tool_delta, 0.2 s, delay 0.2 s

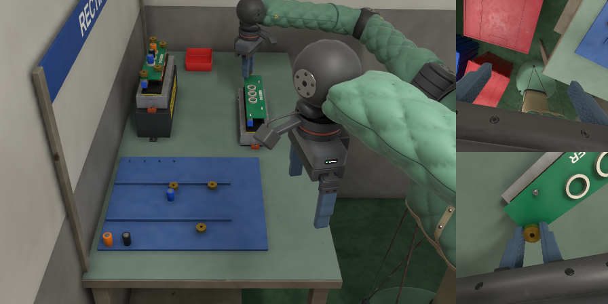R 78 757 1422, 0 100 0, -44 0 -90, 22. L 134 508 560, 0 100 0, -21 0 98, 110. Base. Camera 876, 1 61 79, 100 -2 0

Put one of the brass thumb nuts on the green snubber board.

R500501501500500605478 L500500500500500500500 B500500500
